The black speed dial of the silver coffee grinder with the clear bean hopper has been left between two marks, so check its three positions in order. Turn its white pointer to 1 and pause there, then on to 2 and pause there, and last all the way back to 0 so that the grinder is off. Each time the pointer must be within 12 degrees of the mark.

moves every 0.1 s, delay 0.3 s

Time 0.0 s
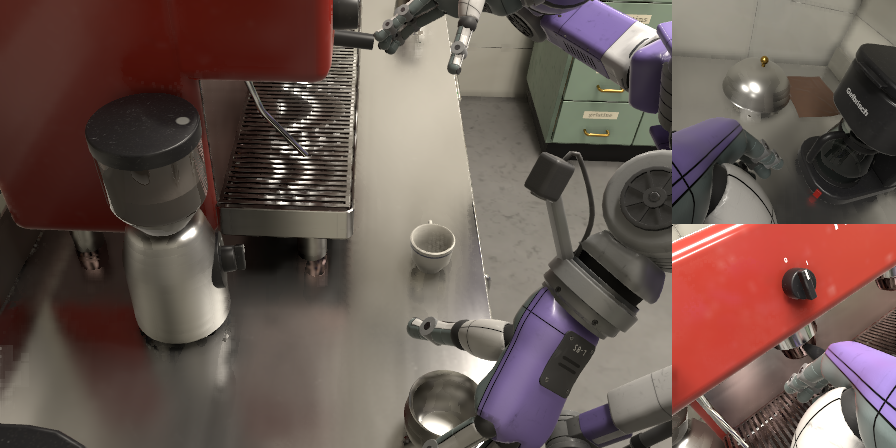C543 R526605442443557442433507574096t515488623i521606624m504606625r487607622e581621510 L516613324433568529514473595096t515512623i521394624m504394625r487393622e603574280

hold
R496501495496501499500t500506501i500494501m500494500r500494500e496499498
R490503488490502496500t500511501i500489501m500488500r500488500e490496494
R482506480484505493500t500511501i500488501m500488500r500488500e479499489
R476510473480507491500t500505500m500494500r500494500e473499484
R473513467478509490500t500513501i500494501m500497500r500495500e469498478
R473516463478512489500t500502500i500499500m500497500r500498500e466498474
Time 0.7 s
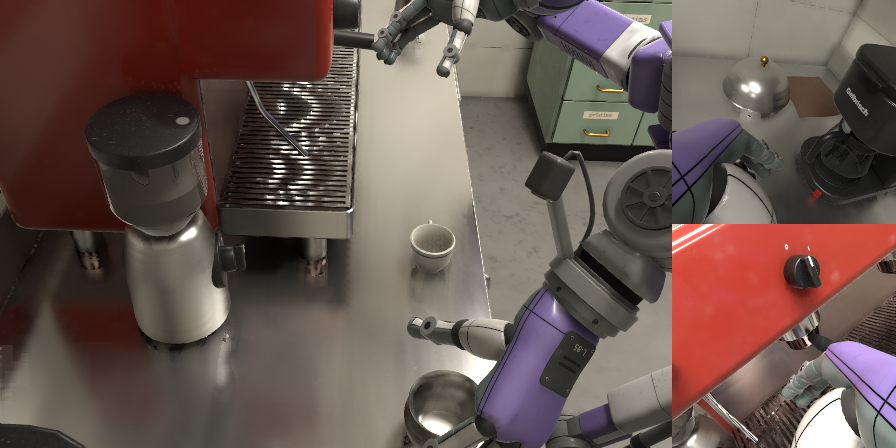C543 R522606437443552436436522574082t515498624i521595626m504595625r488596622e576621507 L516613324433568529514473595096t515512623i521394624m504394625r487393622e603574280

R474520461479514488500t500507500i500497500r500497500e466498470
R475524460481516488500t501523498i500487499m500492499r500498500e467498467
R477526462484518489500t500499500i500502500m500499500e471493467
R479528464486520490500i500503499m500500501e473496466
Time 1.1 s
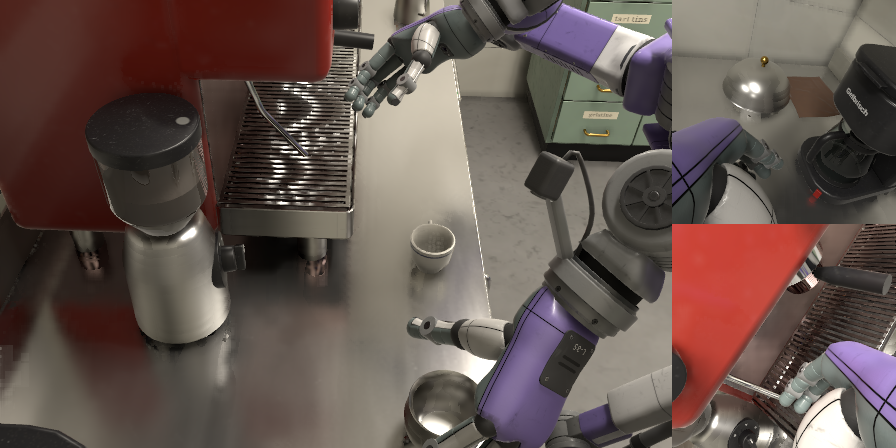C543 R511611423441541431453552571071t515505625i521590626m504592625r488592622e566620499 L516613324433568529514473595096t515512623i521394624m504394625r487393622e603574280

R481529468488521493500m500502501e476497465
R482531471490523495500e478497463
R483530477492524498500i500501500e482494466
R484529483493525501500e486491469
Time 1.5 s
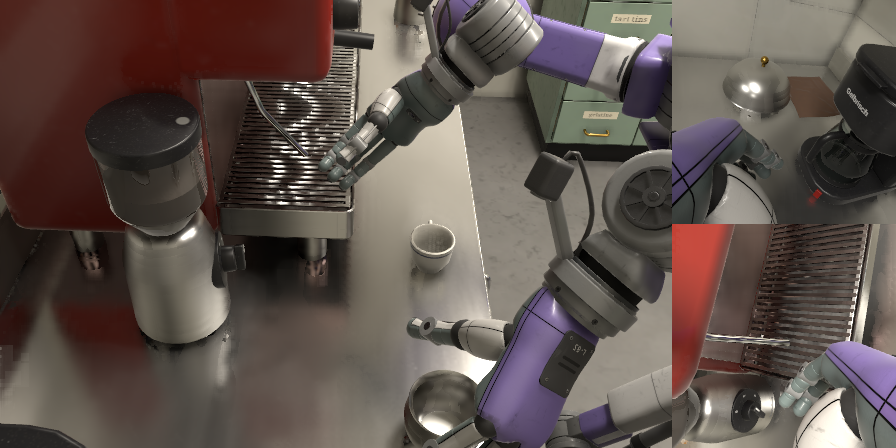C543 R501623407429536440482573566067t515507625i521589625m504590626r488590622e552618484 L516613324433568529514473595096t515512623i521394624m504394625r487393622e603573280

R484527489494525503500e489489472
R484522494495523506500e491490473
R487516499497519507500e494491480
R490510502498514507500e496492484
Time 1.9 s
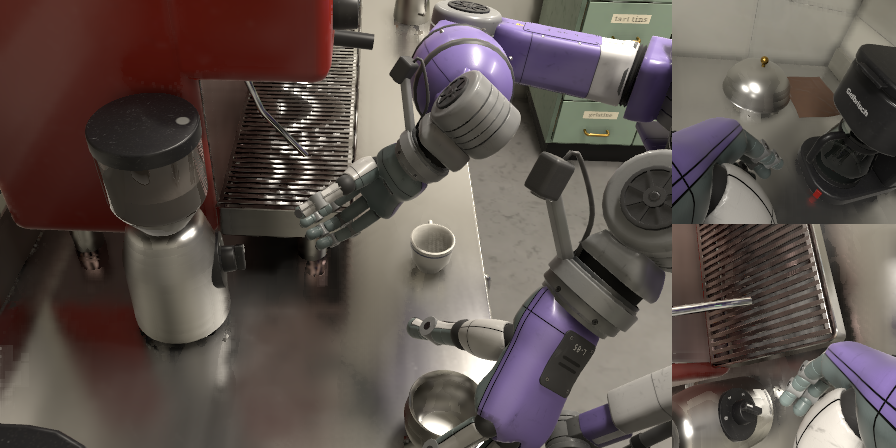C543 R493636398412532466506581558070t515504625i521590625m504590626r488590622e544616469 L516613324433568529514473595096t515512623i521394624m504394625r487393622e603574280

R494505502498509505500e498493490
Re499497495
hold
hold
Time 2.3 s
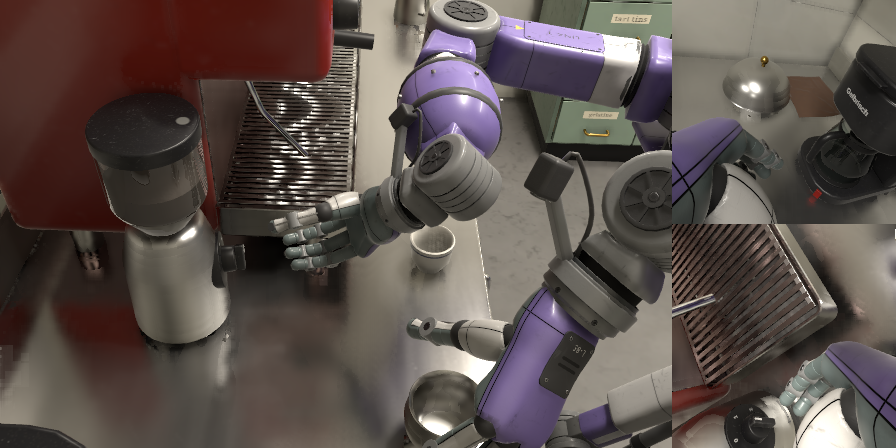C543 R487642399403520490512585551070t515504625i521590625m504590626r488590622e541611459 L516613324433568529514473595096t515512623i521394624m504394625r487393622e603574280

R499500501501500500500t500498499i500499500
R495506502503501502500t500504499i500493500m500494499r500494500
R491513503506503503500t500510499i500487500m500488499r500488500
R487518504508504504500t500513500m500488500r500488500e497501486
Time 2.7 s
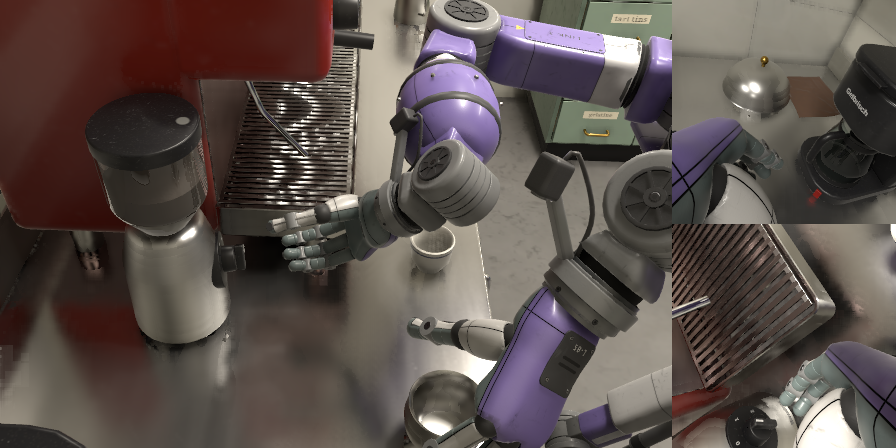C543 R486642399402520491512585552071t515504625i521589625m504590626r488590622e541611459 L516613324433568529514473595096t515512623i521394624m504394625r487393622e603574280

R483520506510504505500t500506500i500497500m500499500r500494500e497497483
R481520506510504506500t500501500i500499500m500499500e497502483
R481519505509504505500r500499500e497508483
R482515504507503503500t500507500i500495500m500496500
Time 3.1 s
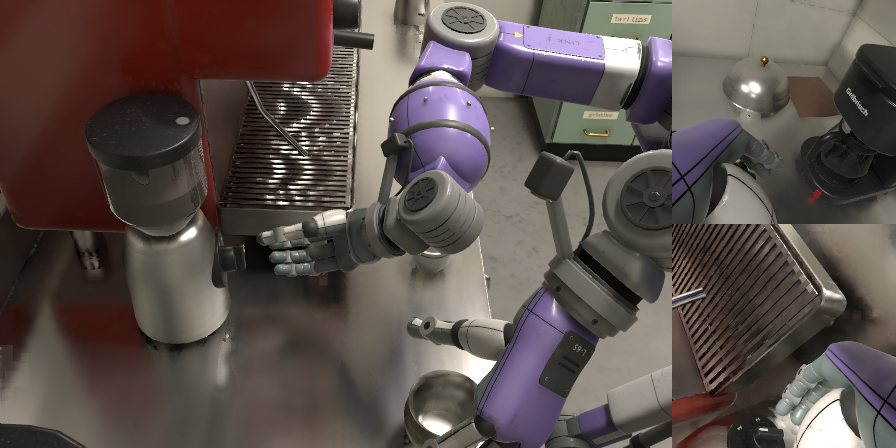C543 R482648401401515497510580559049t515514624i521578625m504578625r488578622e540612455 L516613324433568529514473595096t515512623i521394624m504394625r487393622e603574280

R483511502504502502500t500502500i500498500m500498500r500498500
R486506500502501501500t500505500i500495500m500495500r500495500
R489502499t500504500m500495500
R494500499
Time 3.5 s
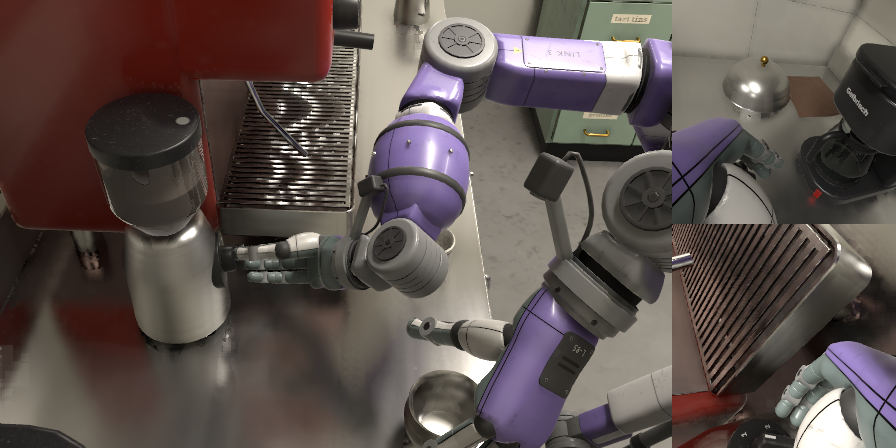C543 R472655403400508504509573568043t515518624i521575625m504577625r488577622e539615447 L516613324433568529514473595096t515512623i521394624m504394625r487393622e603574280

Rt500501500m500499500
Rt500508499i500495499m500498499
Rt500503500i500496500m500495500r500495500
Rt500499500i500496500
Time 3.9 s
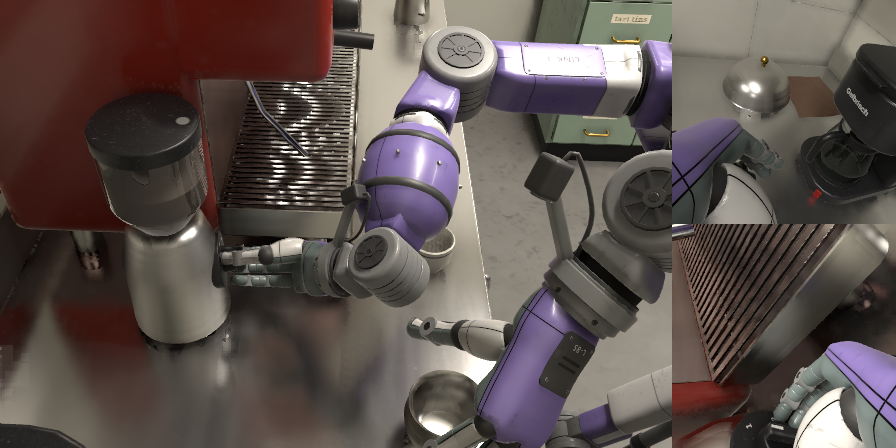C543 R469656403400508504509572569036t515521624i521572625m504572625r488572622e539615445 L516613324433568529514473595096t515512623i521394624m504394625r487393622e603574280

Ri500502501m500496501r500495500
Rt500498500i500502500m500495500r500495500
Rm500495500r500495500
Rm500497500r500495500
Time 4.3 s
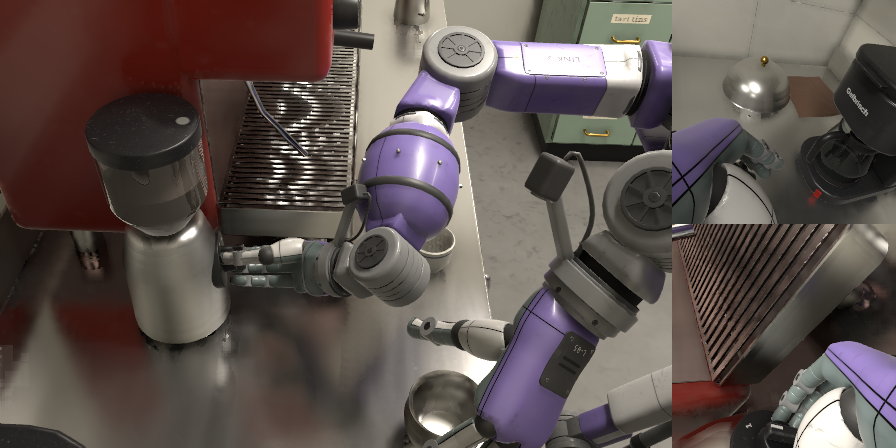C543 R469656403400508504509572569031t515522624i521568625m504567625r488567622e539615445 L516613324433568529514473595096t515512623i521394624m504394625r487393622e603574280

Rt500507499i500495499m500498499r500498500
Rt501515497i500491498m500497498
Rt501517497i500490498m500496498
Rt501512498i500494499
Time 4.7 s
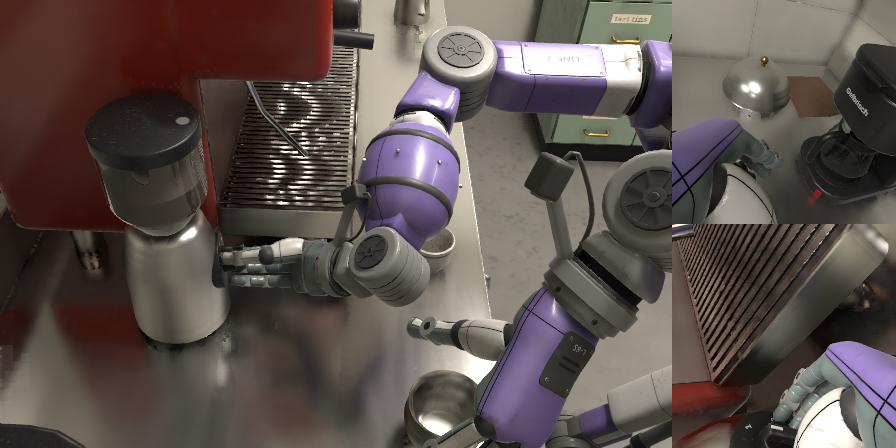C543 R469656403400508504509572569030t515522624i521569625m504565626r488562622e539615445 L516613324433568529514473595096t515512623i521394624m504394625r487393622e603574280

Rt501512498i499493499m500494499r500499500
Rm500494498
hold
R499500500
hold
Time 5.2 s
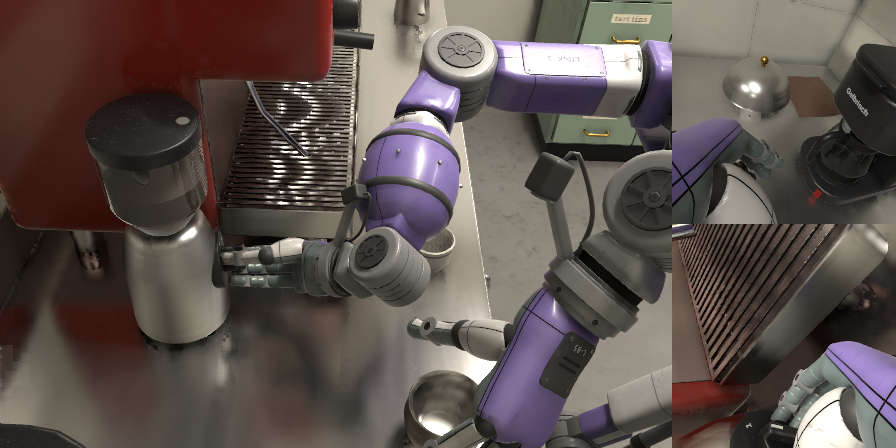C543 R469656403400508504509572569026t515525624i521567625m504565625r488562622e539615445 L516613324433568529514473595096t515512623i521394624m504394625r487393622e603574280

R499500500494501500500t501513497i500492498m501495498
R499500500483502499500t501512497
R499500500476503498500t501514496
R499499500474504498500t501516496i500490497m500494498
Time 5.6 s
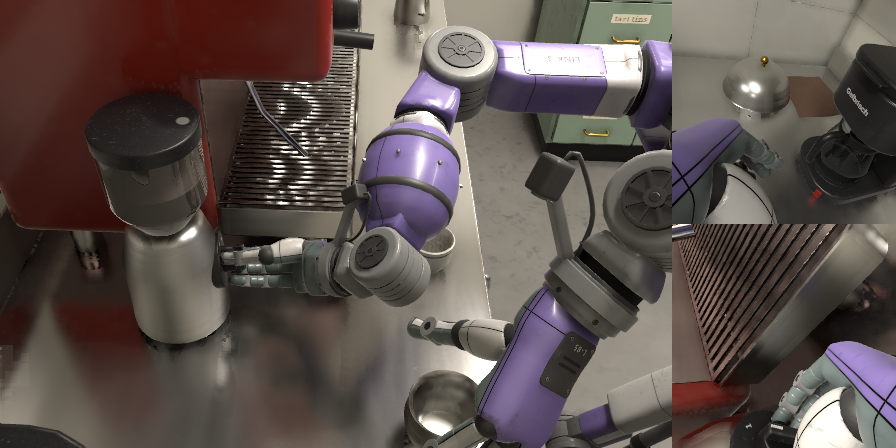C543 R469656403400508504509573568026t515525624i521567625m503564625r488561622e539615445 L516613324433568529514473595096t515512623i521394624m504394625r487393622e603574280

R499499500474504498500t501518495i499489497
R499500500473504498500
R499500501479503499500i499489497
Rt503517496
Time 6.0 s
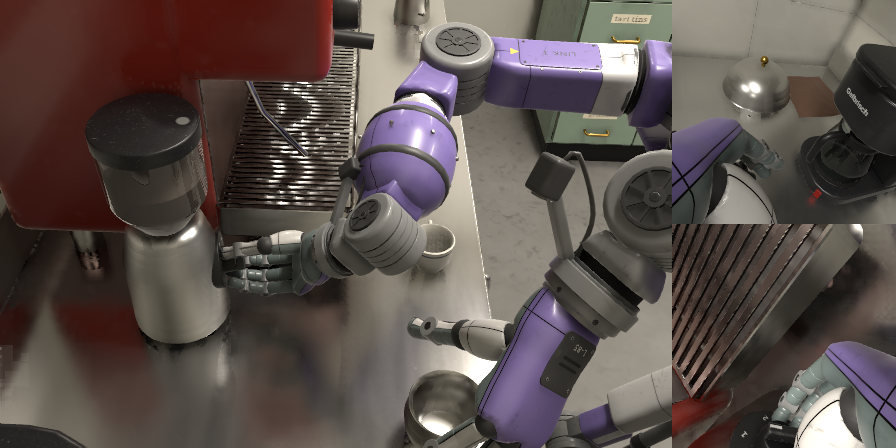C543 R469656403401513506514593534025t514525624i521567625m503564626r488561622e540618454 L516613324433568529514473595096t515512623i521394624m504394625r487393622e603574280

R499501500498500499500
hold
hold
hold
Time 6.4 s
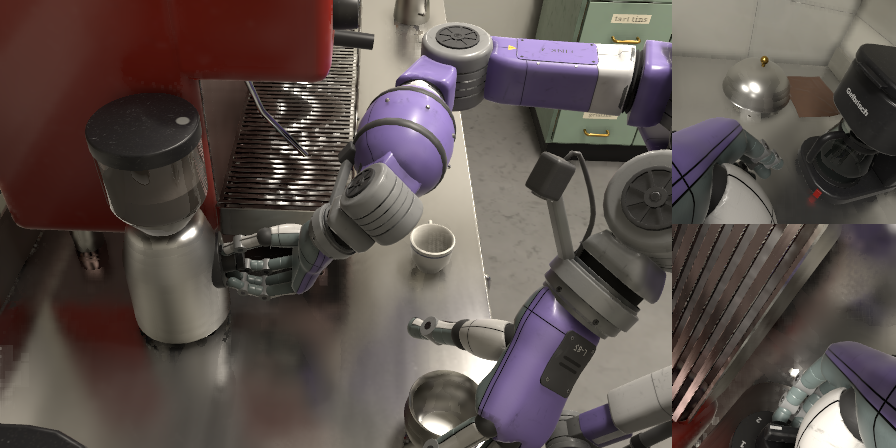C543 R470656403401515506516598516025t513526624i521567625m503565626r488561622e541620459 L516613324433568529514473595096t515512623i521394624m504394625r487393622e603574280

hold
Rt505517495m501493497
hold
hold
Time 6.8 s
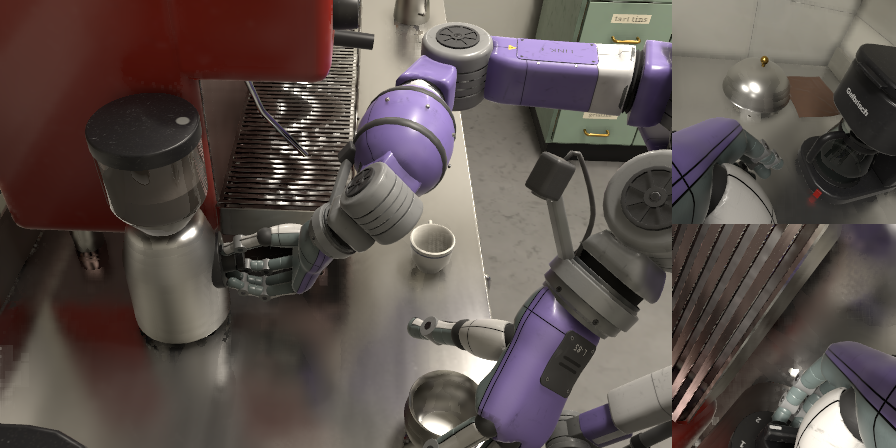C543 R470656403401515505516598516025t513526624i521567625m503565626r488561622e541620459 L516613324433568529514473595096t515512623i521394624m504394625r487393622e603574280

hold
hold
hold
hold
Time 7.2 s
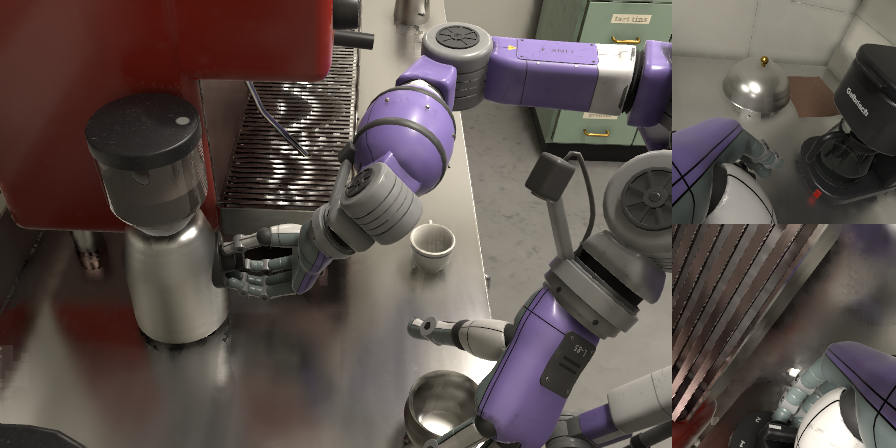C543 R470656402401515505516598516025t514526624i521567625m504564625r488561622e541620459 L516613324433568529514473595096t515512623i521394624m504394625r487393622e603574280

hold
hold
hold
hold
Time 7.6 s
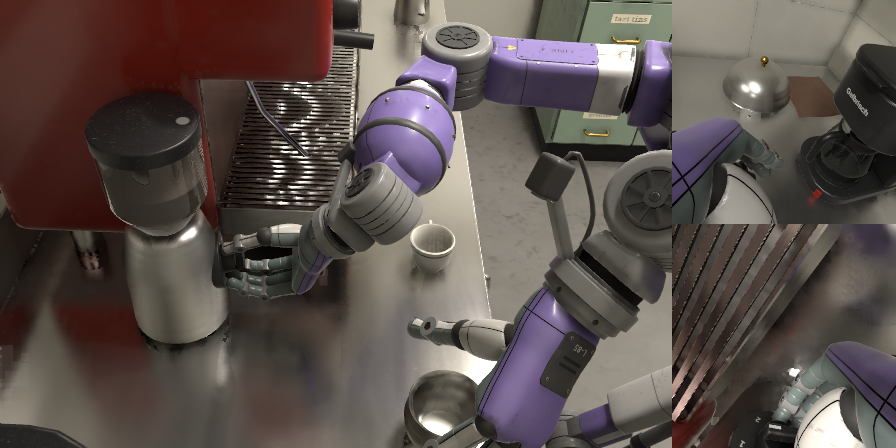C543 R470656402401515505516598516025t514526624i521567625m504564625r488561622e541620459 L516613324433568529514473595096t515512623i521394624m504394625r487393622e603574280

hold
hold
hold
hold
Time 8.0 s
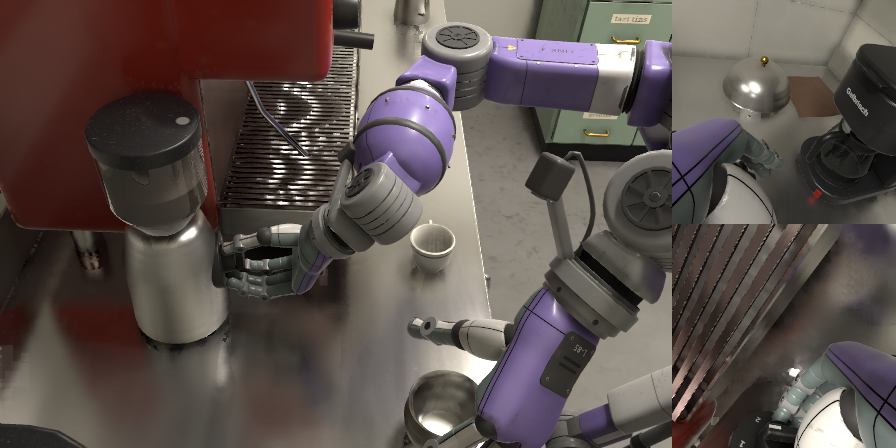C543 R470656402401515505516598516025t514526624i521567625m504564625r488561622e541620459 L516613324433568529514473595096t515512623i521394624m504394625r487393622e603574280

hold
hold
hold
Rt505517496i499488497m500494498
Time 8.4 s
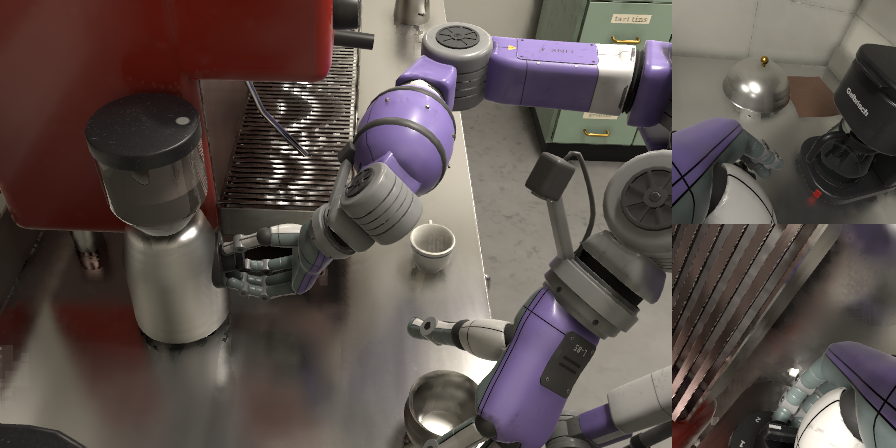C543 R470656402401515505516598516025t514526624i521567625m504564625r488561622e541620459 L516613324433568529514473595096t515512623i521394624m504394625r487393622e603574280

hold
R499500501498501499500
R499500501488502498500
R498500501477504497500e506507519
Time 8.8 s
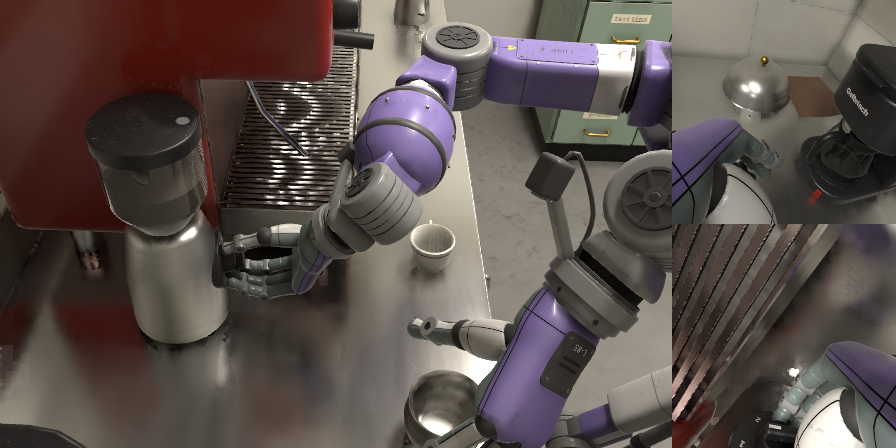C543 R470656402401515505516598516025t515526624i521567625m503564625r488561622e541620459 L516613324433568529514473595096t515512623i521394624m504394625r487393622e603574280

R498500501468505496500
R498500501463506495500
R498500501460506494500
R498500502460505493500e516522528
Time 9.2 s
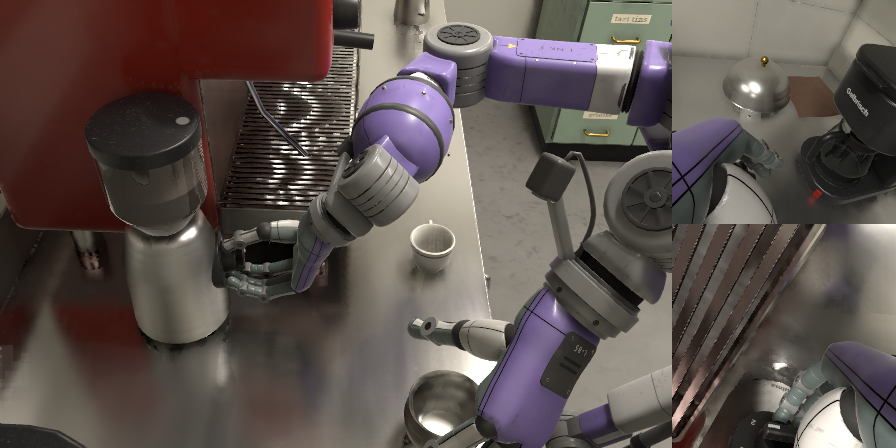C543 R470655402402520505519597485025t515526624i521567626m503564625r488561622e543624466 L516613324433568529514473595096t515512623i521394624m504394625r487393622e603574280

R498500502465504494500
R498501502472504495500
R498501501483502497500
R498502501
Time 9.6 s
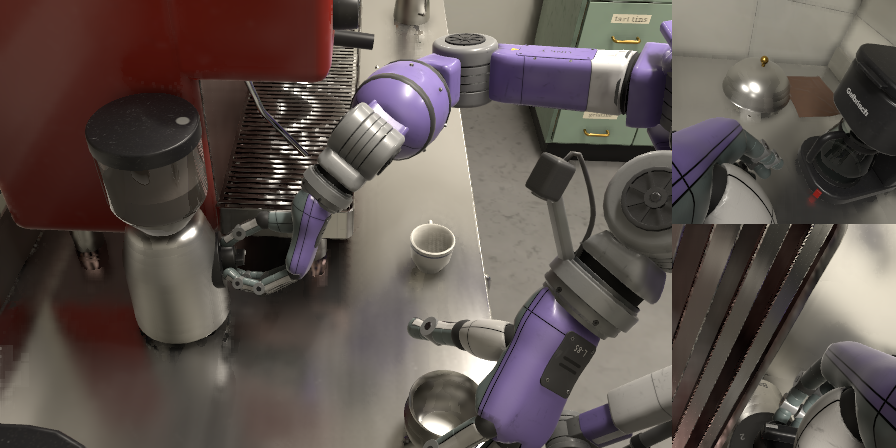C543 R470655402405530498524571434024t514526624i521567626m503564625r488561622e549633477 L516613324433568529514473595096t515512623i521394624m504394625r487393622e603574280

hold
hold
hold
hold
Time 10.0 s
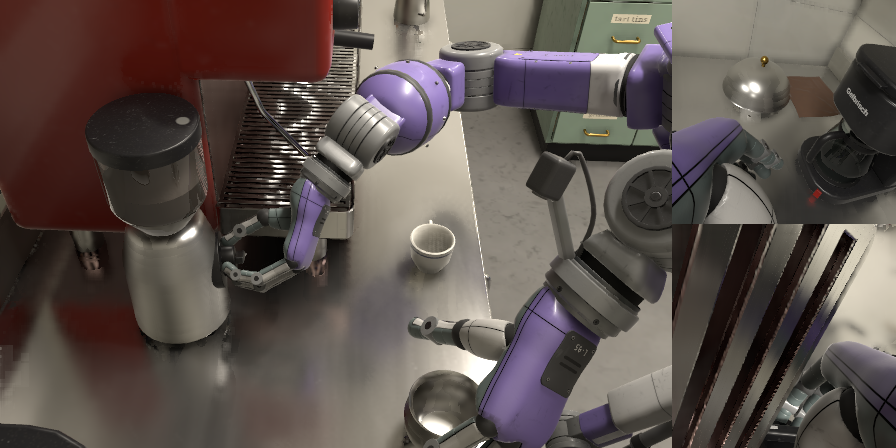C543 R470655403405531495524560424025t514526624i521567626m503564625r488561622e551636479 L516613324433568529514473595096t515512623i521394624m504394625r487393622e603574280

Ri500487496
hold
hold
hold
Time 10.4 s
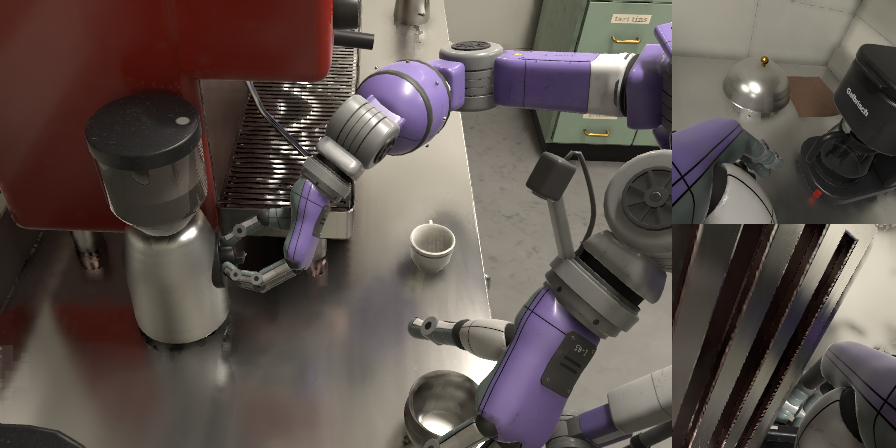C543 R470655403405531495523560424025t514526624i521567626m503564625r488561622e551636479 L516613324433568529514473595096t515512623i521394624m504394625r487393622e603574280

hold
hold
hold
hold
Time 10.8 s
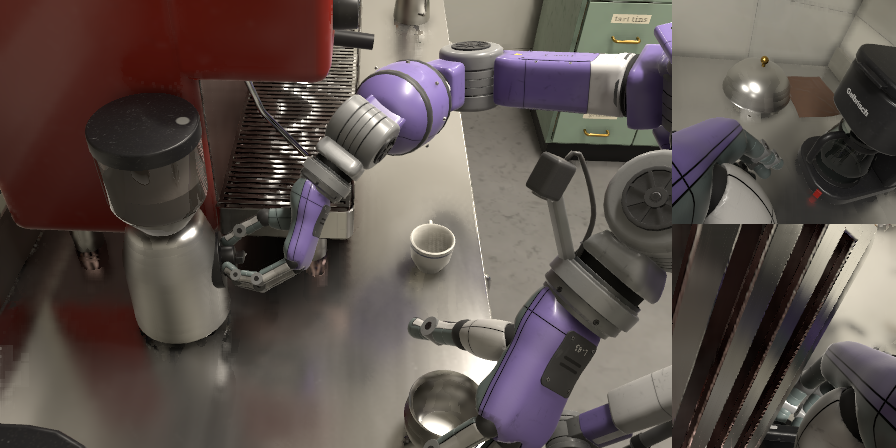C543 R470655403405531495523560424024t514526624i522567626m503564625r488561622e551636479 L516613324433568529514473595096t515512623i521394624m504394625r487393622e603574280

hold
hold
hold
hold
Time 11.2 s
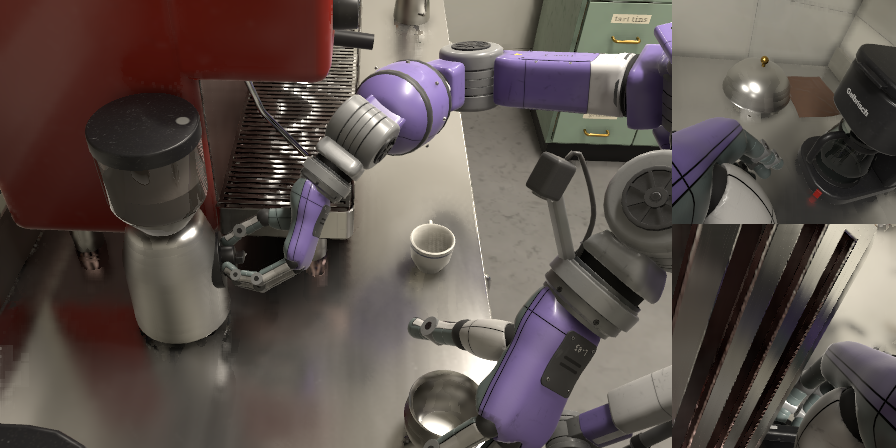C543 R470655403405531495523560424024t514526624i522567626m503564625r488561622e551636479 L516613324433568529514473595096t515512623i521394624m504394625r487393622e603574280

hold
hold
Rt506516496i498486495m501495499
hold
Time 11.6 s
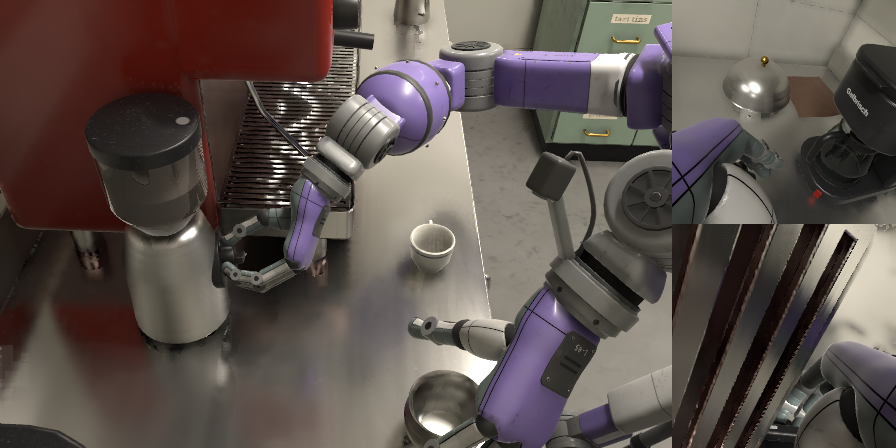C543 R470655403405531495523560424024t514526624i522567626m503564625r488561622e551636479 L516613324433568529514473595096t515512623i521394624m504394625r487393622e603574280

hold
R498502500506499500500
R498502500517498502500
R498503500528497503500e487480484
